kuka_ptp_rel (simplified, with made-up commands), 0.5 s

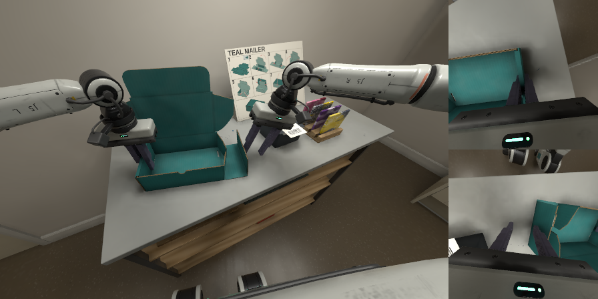R joints 102 47 -105 95 -70 72 -137, 490 -179 39, 0 29 -96, 0 96 29, 55. L joints 98 38 -99 94 -84 86 -124, 492 179 29, 1 0 -100, 0 100 0, 9. Torso joints 249. Base. Head -10 46. Camera 149 -15 420, 69 -12 -72, -17 -98 0

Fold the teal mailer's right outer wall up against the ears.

R: PTP_REL {A1 -3.81, A2 -0.04, A3 6.66, A4 -0.47, A5 7.98, A6 -5.31, A7 -2.30}
R: GRIP(55.5)
L: GRIP(0.5)
